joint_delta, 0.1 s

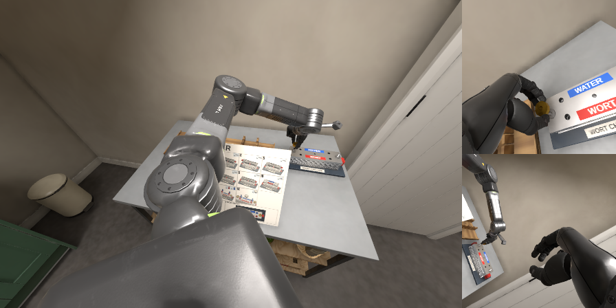R joints 103 45 -69 97 -53 45 135, 481 -29 507, 38 55 -74, -9 82 56, 14, tips 15 32 124, 24 61 126, 6 62 125, -10 40 66, -21 39 60. L joints 97 60 -114 87 54 -72 100, 533 476 117, 1 0 -100, -49 -87 0, 22, tips 16 -27 124, 24 -63 126, 6 -64 125, -10 -43 56, -22 -42 51. Torso joints 291. Base. Head 67 44. Camera 45 77 624, 25 66 -71, 92 -39 -4

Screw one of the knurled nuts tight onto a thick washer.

R500500500501500500501500t500500500r500500500l500500500 L495506499510486507516486t503482495i499509498m500508497r500500500l500500500 B500500500
